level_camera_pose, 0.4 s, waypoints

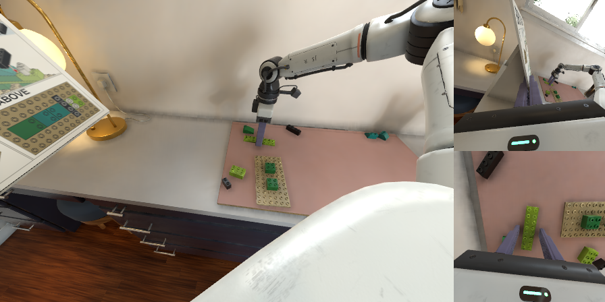R 134 410 480, 0 100 0, -25 0 -97, 53. L -408 55 -34, 29 22 93, 85 -50 -15, 3. Base. Camera 439, 0 71 70, 100 0 0
R533602370500600500475500403053 L398514241529522593585450485003 B500500500

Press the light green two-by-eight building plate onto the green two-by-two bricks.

R533603370500600500475500403000 L398513241529521593585450485000
